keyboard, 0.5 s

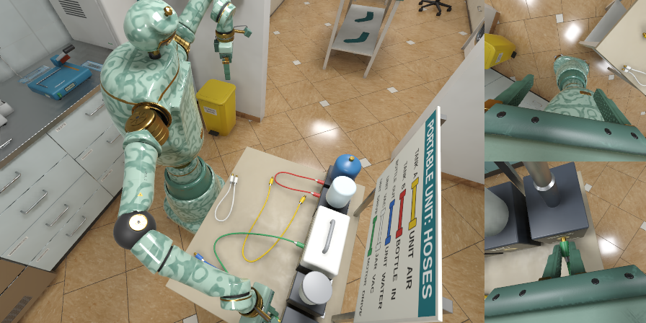R 58 839 30, 48 85 -21, -42 1 -91, 15. L -78 561 880, 0 100 0, -1 0 -100, 110. Base. Camera 898, -3 81 58, 100 4 0

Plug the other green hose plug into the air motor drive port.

R> d12 f1 s5 x15
